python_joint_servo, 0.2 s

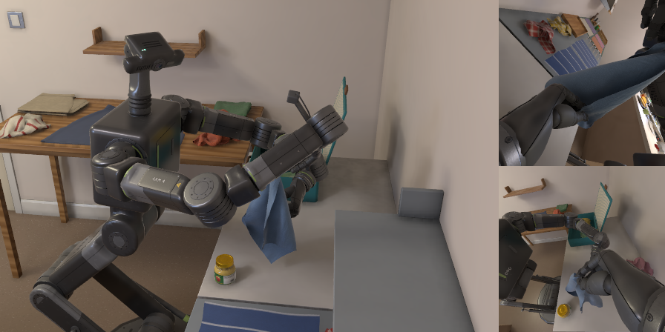R joints 99 27 -59 61 129 -111 -4, 449 -122 368, -69 4 -73, 21 96 -16, 0, tips 15 50 123, 22 57 127, 4 42 123, -12 47 122, -27 49 109. L joints 74 27 -76 82 139 -64 25, 402 -58 188, -87 -48 -14, -49 79 37, 0, tips 15 -44 125, 22 -54 126, 4 -48 126, -13 -47 121, -28 -49 110. Torso joints 243. Base. Camera 644 -1337 951, -20 88 -44, 98 22 0
right.servo_j([1.726, 0.470, -1.037, 1.072, 2.250, -1.945, -0.064])
right.gripper.move(0.000)
right.move_thumb(0.015, 0.050, 0.123)
right.move_index(0.022, 0.057, 0.127)
right.move_middle(0.004, 0.042, 0.123)
right.move_ring(-0.012, 0.047, 0.122)
right.move_little(-0.027, 0.049, 0.109)
left.servo_j([1.300, 0.468, -1.331, 1.436, 2.423, -1.120, 0.431])
left.gripper.move(0.000)
left.move_thumb(0.015, -0.044, 0.125)
left.move_index(0.022, -0.054, 0.126)
left.move_middle(0.004, -0.048, 0.126)
left.move_ring(-0.013, -0.047, 0.121)
left.move_little(-0.028, -0.049, 0.110)
torso.move(0.243)
base.move(0.000, 0.000, 0.000)

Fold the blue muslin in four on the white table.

right.servo_j([1.711, 0.521, -1.028, 1.153, 2.244, -1.868, 0.022])
right.move_thumb(0.021, 0.083, 0.101)
right.move_index(0.019, 0.029, 0.114)
right.move_middle(0.006, 0.036, 0.119)
right.move_little(-0.028, 0.049, 0.109)
left.servo_j([1.296, 0.561, -1.319, 1.548, 2.380, -1.027, 0.455])
left.move_thumb(0.021, -0.088, 0.100)
left.move_index(0.019, -0.030, 0.114)
left.move_middle(0.005, -0.036, 0.119)
left.move_ring(-0.013, -0.048, 0.122)
